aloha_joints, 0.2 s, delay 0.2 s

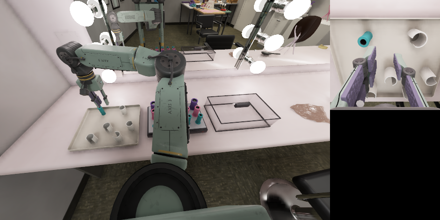R joints 16 110 -89 91 -70 91 -104, 682 282 121, 0 -1 -100, 0 -100 1, 30. Torso joints 567. Base. Head -6 49. Camera 234 -8 534, 66 -7 -75, -10 -100 0
[0.273, 1.916, -1.545, 1.586, -1.226, 1.596, -1.818, 0.25, 0.567, 0.000, 0.000, 0.000, -0.099, 0.851]

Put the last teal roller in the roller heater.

[0.139, 1.875, -1.601, 1.448, -1.271, 1.578, -1.835, 0.25, 0.567, 0.000, 0.000, 0.000, -0.099, 0.851]
